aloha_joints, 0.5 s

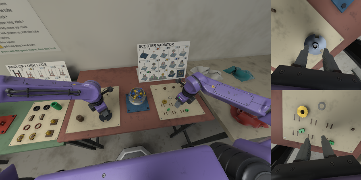R joints 120 89 55 131 55 104 -14, 369 -332 75, -1 0 -100, 40 -92 0, 33. L joints 135 34 40 127 -52 -64 -153, 389 140 81, 2 -1 -100, -87 -50 -1, 42. Torso joints 702. Base. Head -9 53. Camera 124 -11 604, 60 -9 -80, -15 -99 0
[2.362, 0.599, 0.702, 2.218, -0.909, -1.109, -2.671, 0.45, 2.087, 1.556, 0.959, 2.295, 0.952, 1.807, -0.241, 0.35, 0.702, 0.000, 0.000, 0.000, -0.150, 0.919]

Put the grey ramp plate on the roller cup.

[2.270, 0.572, 0.653, 2.201, -1.034, -1.020, -2.661, 0.44, 2.087, 1.556, 0.959, 2.295, 0.951, 1.808, -0.240, 0.35, 0.702, 0.000, 0.000, 0.000, -0.150, 0.919]
